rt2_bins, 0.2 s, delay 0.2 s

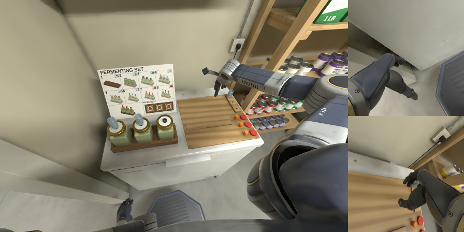R 602 -413 993, 0 0 -100, 84 -54 0, 47, tips 15 16 124, 24 78 125, 7 78 125, -10 40 66, -21 39 60. L 171 236 521, 0 0 -100, -100 1 0, 96, tips 15 12 123, 21 -106 124, 4 -106 125, -13 -107 122, -28 -104 102. Base. Head -14 52. Camera 106 -20 1484, 60 -15 -79, -25 -97 0

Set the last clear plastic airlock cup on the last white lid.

0 139 92 118 129 128 117 131 128 128 128 128 128 128 128 128 128 128 128 128 128 128 128 128 128 128 128 128 128 0 128 128 128 128 128 128 128 128 128 128 128 128 128 128 128 128 128 128 128 128
